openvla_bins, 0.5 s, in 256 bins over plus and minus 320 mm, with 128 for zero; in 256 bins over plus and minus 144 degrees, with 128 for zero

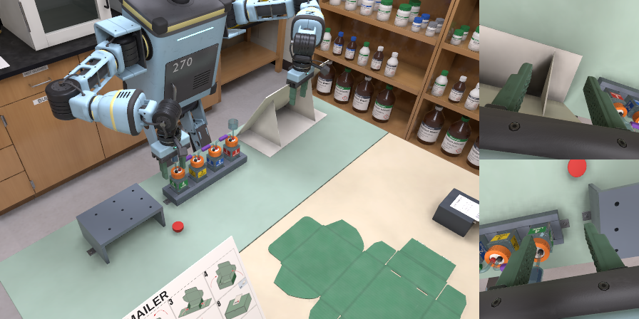R -206 32 1251, -2 75 66, -70 47 -54, 58. L 214 -228 1470, -1 76 65, -62 50 -60, 62. Base. Camera 1044, 2 -76 -65

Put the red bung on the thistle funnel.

131 177 138 128 125 125 135 128 128 128 128 128 128 145 128 128 128
